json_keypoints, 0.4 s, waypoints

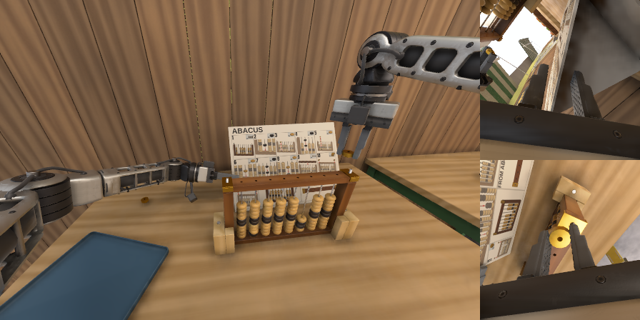R 560 -124 256, 0 0 -100, -45 -89 0, 25. L 576 187 107, 34 -92 -18, 78 39 -50, 30. Base. Head 17 27. Camera 127 27 419, 85 27 -45, 30 -95 0
{"right": {"points": [560.0, -123.9, 375.7, 570.2, -103.8, 255.8, 550.0, -143.7, 255.7]}, "left": {"points": [535.0, 297.7, 128.2, 595.7, 196.8, 94.1, 556.5, 177.3, 119.2]}, "base": [0.0, 0.0, 0.000], "head": [0.302, 0.471]}

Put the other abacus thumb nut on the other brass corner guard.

{"right": {"points": [560.0, -123.8, 375.8, 564.7, -114.5, 255.8, 555.5, -132.7, 255.8]}, "left": {"points": [536.6, 290.4, 126.7, 597.9, 189.8, 92.6, 558.9, 170.1, 117.6]}, "base": [-0.2, 0.1, 0.000], "head": [0.300, 0.472]}
